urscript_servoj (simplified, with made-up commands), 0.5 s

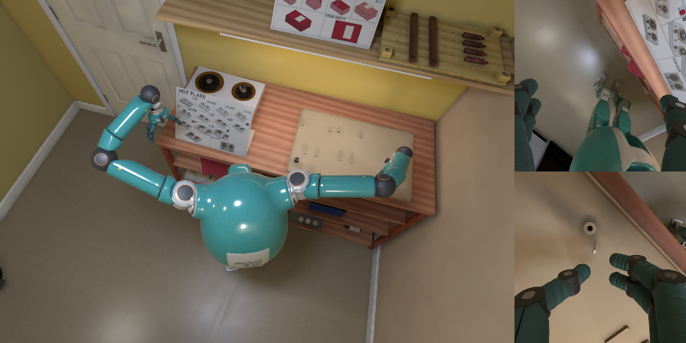R joints 93 128 -121 77 -64 68 25, 134 -744 943, -1 0 -100, -39 92 1, 20, tips 0 -19 145, 12 18 146, -12 17 146. L joints 110 91 -70 109 -62 107 -15, 362 320 1188, 0 0 -100, 47 -88 0, 126, tips 0 75 145, 12 -74 147, -12 -74 147. Torso joints 484. Base. Camera -469 38 2313, 46 -9 -89, -12 -99 3
right: servoj([1.6160, 2.2329, -2.1088, 1.3503, -1.1243, 1.1788, 0.4322])
right: rq_move(215)
right: set_thumb([0.000, -0.019, 0.145])
right: set_index([0.012, 0.018, 0.146])
right: set_middle([-0.012, 0.017, 0.146])
left: servoj([1.9211, 1.5821, -1.2297, 1.8943, -1.0759, 1.8622, -0.2568])
left: rq_move(0)
left: set_thumb([0.000, 0.075, 0.145])
left: set_index([0.012, -0.074, 0.147])
left: set_middle([-0.012, -0.074, 0.147])
set_torso([0.484])
set_base([0.000, 0.000, 0.0000])

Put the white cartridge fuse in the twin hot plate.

right: servoj([1.6153, 2.2306, -2.1093, 1.3489, -1.1245, 1.1795, 0.4329])
right: set_thumb([0.000, -0.020, 0.145])
left: servoj([1.9208, 1.5826, -1.2294, 1.8950, -1.0761, 1.8609, -0.2566])
set_base([0.000, 0.000, 0.0023])
